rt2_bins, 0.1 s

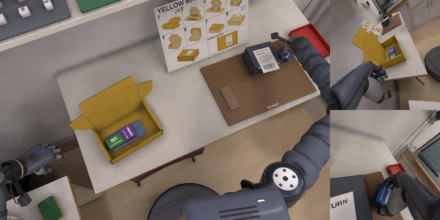R 490 -740 892, 0 0 -100, 50 -87 0, 60, tips 15 9 124, 21 84 125, 4 83 125, -13 84 122, -27 83 109. L 486 338 1027, 0 -1 -100, -31 95 -1, 31, tips 15 -24 124, 21 -70 126, 4 -69 125, -13 -70 122, -28 -72 109. Base. Camera 173 81 1945, 31 -18 -94, -49 -87 0

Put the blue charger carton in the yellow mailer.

0 128 128 128 128 128 128 117 128 128 128 128 127 128 128 127 128 128 127 128 128 127 128 128 128 128 128 128 128 173 128 128 128 128 128 128 128 128 128 128 128 128 128 128 128 128 128 128
